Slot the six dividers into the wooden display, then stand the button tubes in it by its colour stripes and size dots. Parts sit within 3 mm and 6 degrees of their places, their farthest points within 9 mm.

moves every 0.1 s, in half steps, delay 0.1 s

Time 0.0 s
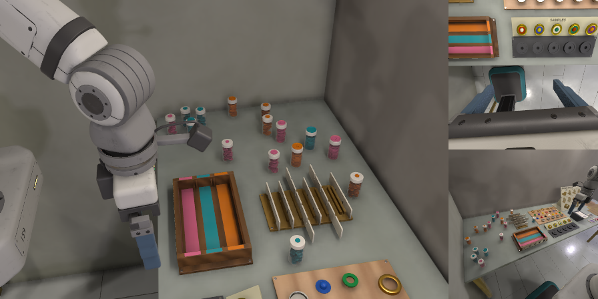C538 R469606343500600500522500402110e395497369

hold
B503500500
B512500500
B523500500
B534500500
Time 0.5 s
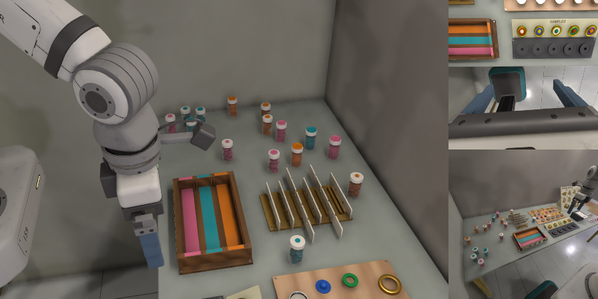C538 R472606344500600500522500402110e397497370

B541500500
B545500500
B545500500
B542500500
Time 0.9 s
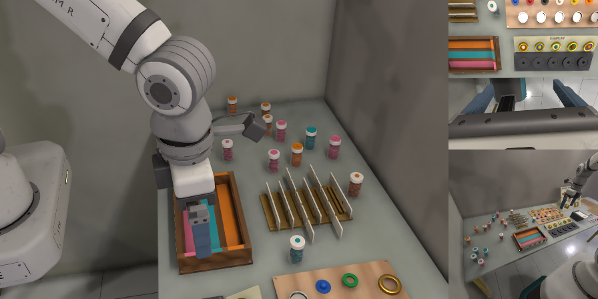C538 R490606348500600500522500402110e416497374

B535500500
B525500500
hold
hold
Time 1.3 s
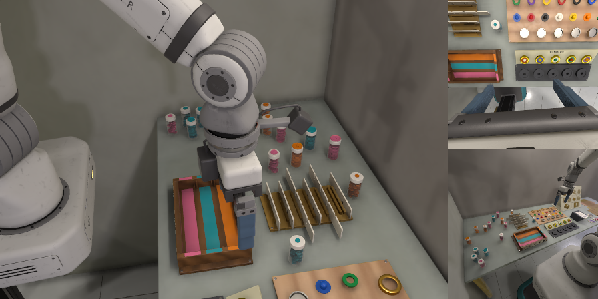C538 R501606351499600500522500402110e427497376

hold
hold
hold
R500502500
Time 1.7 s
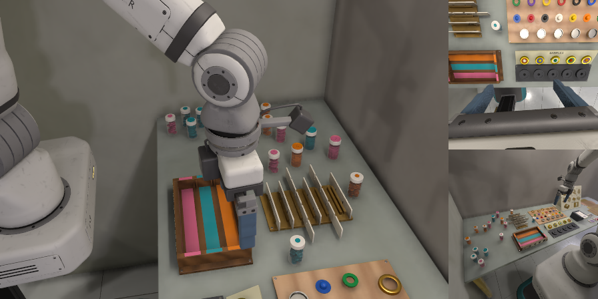C538 R501606351499600500522500402110e427497376

R498514500e500514500
R500532500e500532500
R500548500e502546500
R500554500e504548497
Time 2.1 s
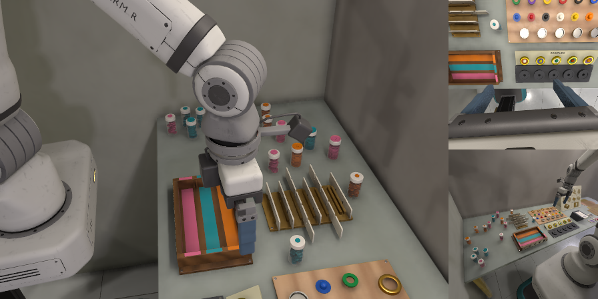C538 R500611351499600500522500402110e427500376

R500552500e504546499
R500546500e502544500
R500542500e500542500
R500540500e498542500
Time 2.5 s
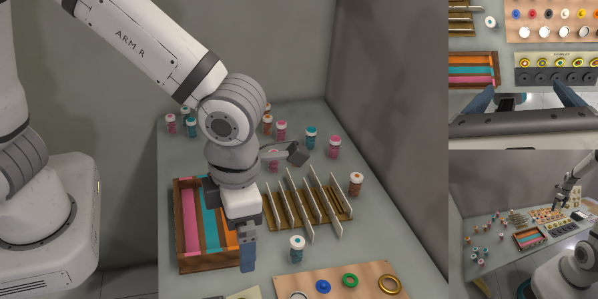C538 R500622351499600500522500402110e427511376

R500532500e494542503
R500516500e492530503
R500504500
hold
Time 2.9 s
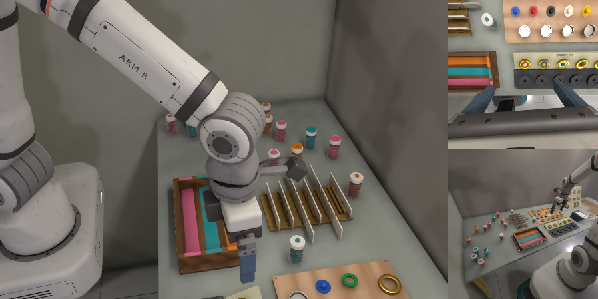C538 R500626351500600500522500402110e426517376

hold
hold
hold
R509508517500490500460
R519518534500478500460
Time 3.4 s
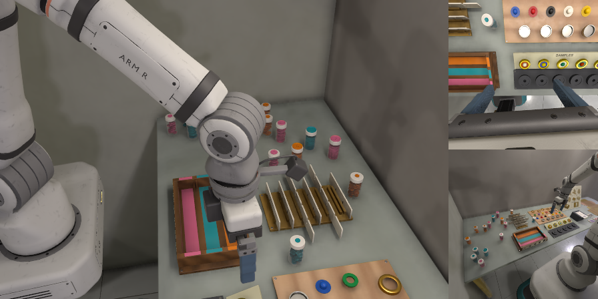C538 R501626351500600500524500403110e427517377

R528526553500468500460
R533530560500462500500
R536532564500458500460
R538534565500458500460
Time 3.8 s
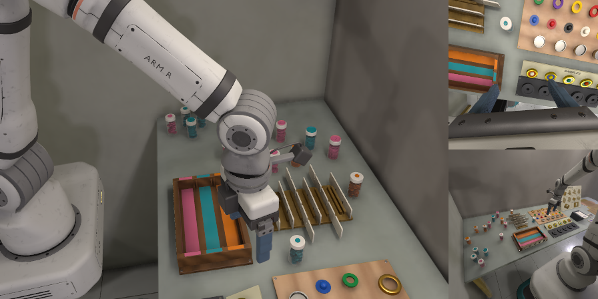C538 R507632363499600500548500412082e433519379

R538532565500458498460
R536532565500458498460
R536532565502458500460
R536532565502460500463
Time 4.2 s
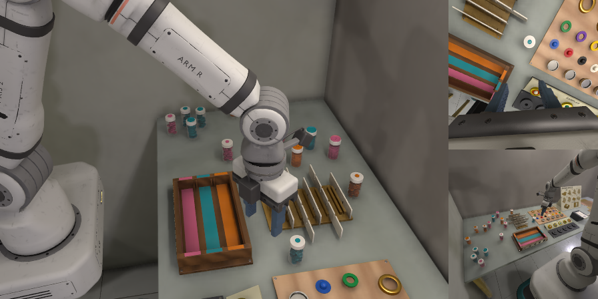C538 R513638374500600499568500427051e439521382

R538532565500460500500
R536532565500460500500
R536532565500458500500
R536532564502458500500
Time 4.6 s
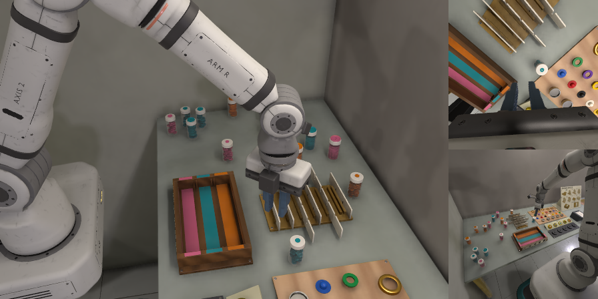C538 R521645389499600500588501452018e450527388

R536532564502458498500
R536532565500460498500
R536532565500460500500
R538532565500458500500
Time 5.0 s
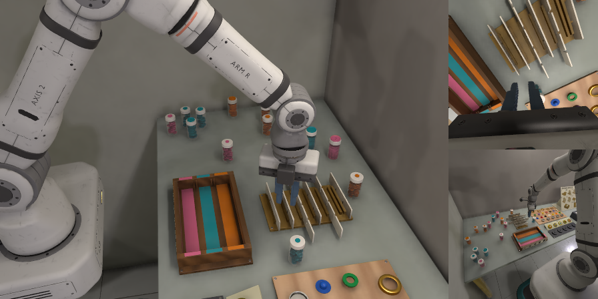C538 R528651400500600499597500476018e456531392

R538534563502458500500
R536532564502460498500
R530526556500464500500
R525520545500472500500
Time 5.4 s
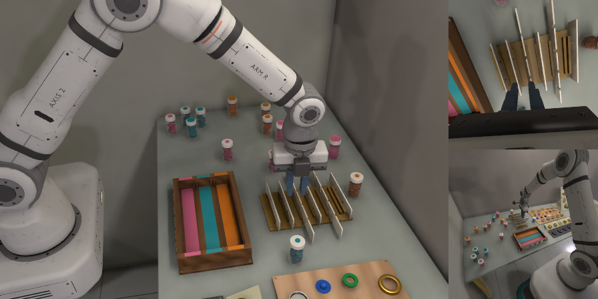C538 R535658413500600500600500504018e464538399

R514512526500484500500
hold
hold
hold
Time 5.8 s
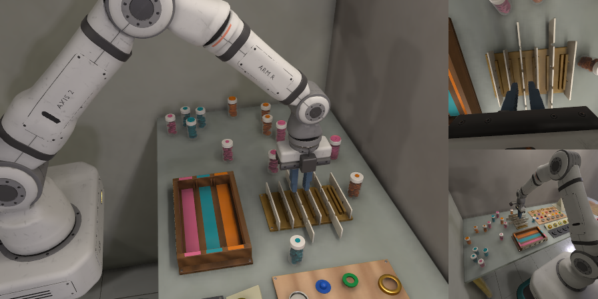C538 R537660418500600500599500514018e467542402

R500500500
R500506500
R500518500
R500534500
R500546500
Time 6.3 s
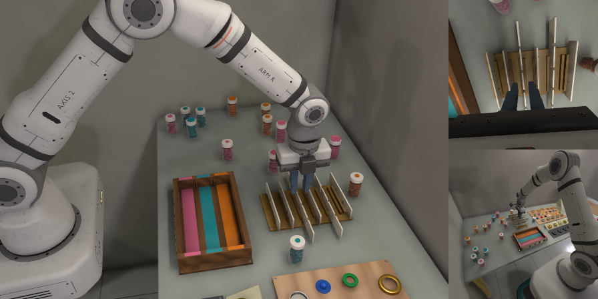C538 R537662418500600500599500514018e468543402

R500546500
R500538500
R500524500502498498500
hold
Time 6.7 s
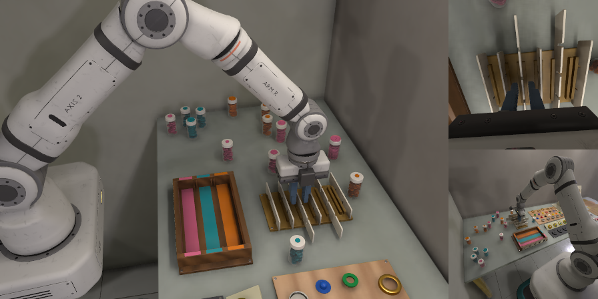C538 R537671418500600500599500514018e471547403

hold
hold
R498500500500500500482
hold
R500500500
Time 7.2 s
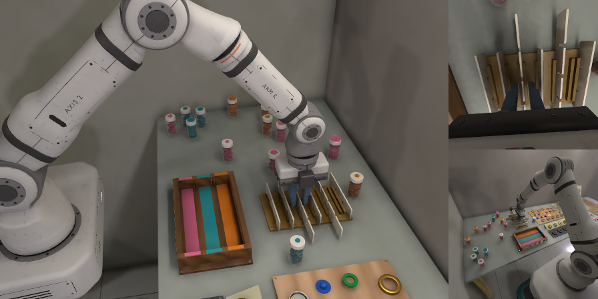C538 R537671418501600500599499515018e472547403

hold
hold
hold
hold
hold
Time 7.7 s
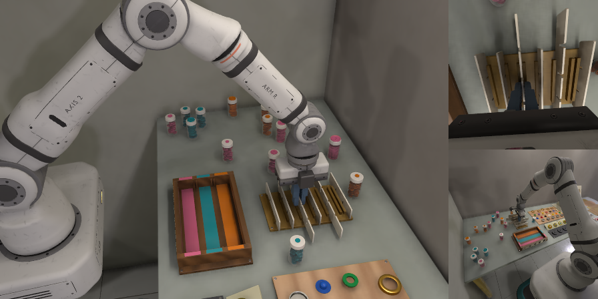C538 R537671418500600500599499515003e472547403

hold
hold
R498480498
R494460499
R481430497
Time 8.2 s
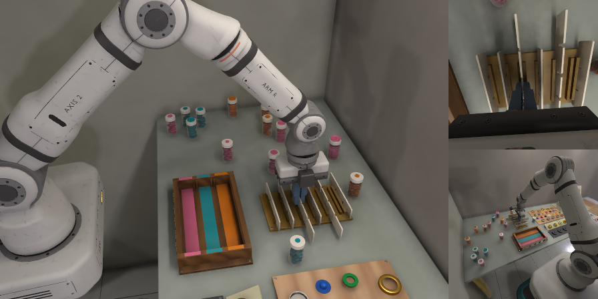C538 R537669418500600500599499515002e471547403

R463416495
R436420491
R413440488
R399468487
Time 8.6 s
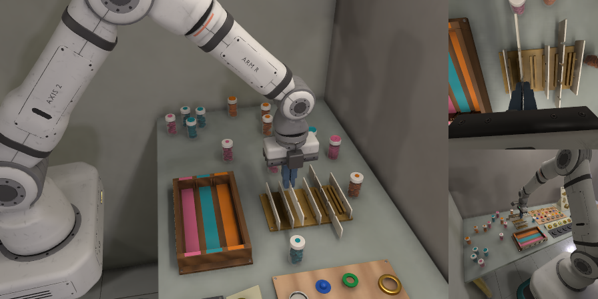C538 R528654416501600500599499515002e461536401

R395486487
R391498486
R391500486
R389504484
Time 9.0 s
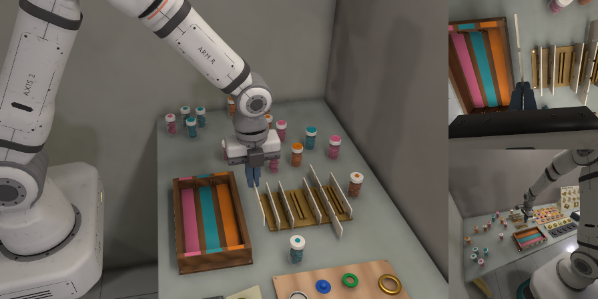C538 R507652414501600500599499515002e446526399

R390508484
R393518485
R401526486
R428534490
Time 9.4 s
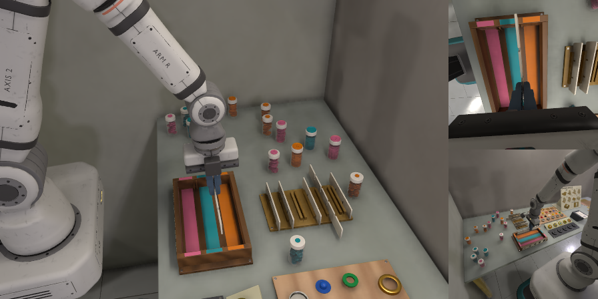C538 R483655410501600500599499515002e432519396

R459534494
R484524498
hold
hold
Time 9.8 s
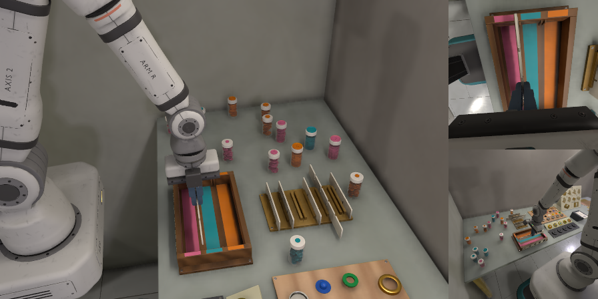C538 R477660409500600500599499515002e433519397

hold
hold
hold
R502508500500502502500
R502516500
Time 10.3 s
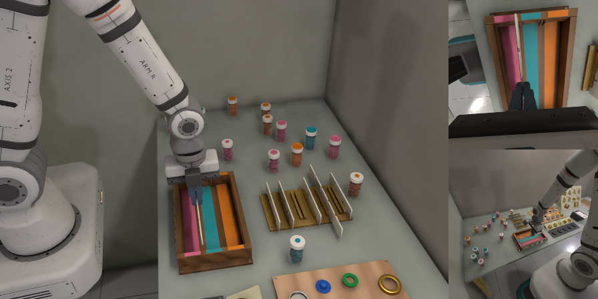C538 R477660409500600500599499515002e433519397

R502520500
R502516498
R500512498
R500510500
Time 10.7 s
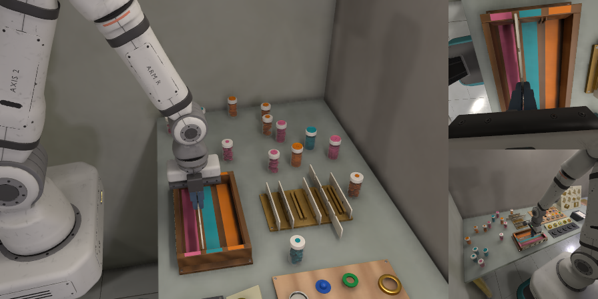C538 R478663409500600500599500514002e438521398

hold
hold
hold
hold
R500504500
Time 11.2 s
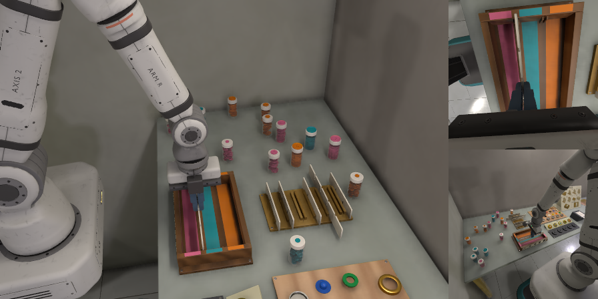C538 R478664409500600500599500514002e438522398

R500506500
hold
R498506500
R496508499
hold
R494508499
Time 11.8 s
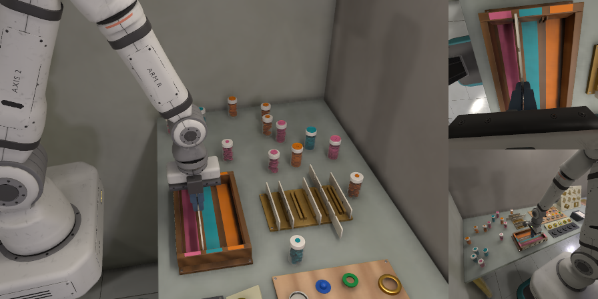C538 R478664409500600501599499514002e438522398

R492508499
R490508497
hold
R496506499
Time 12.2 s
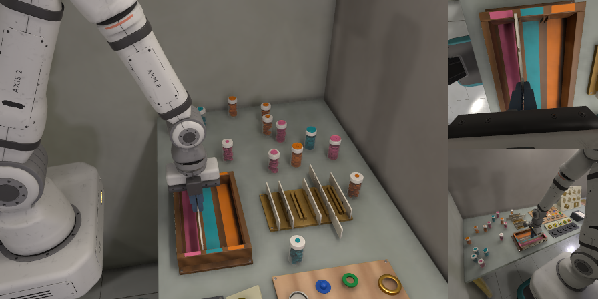C538 R477665409501600501599499514002e438522398

R500506500
R500506500
hold
hold
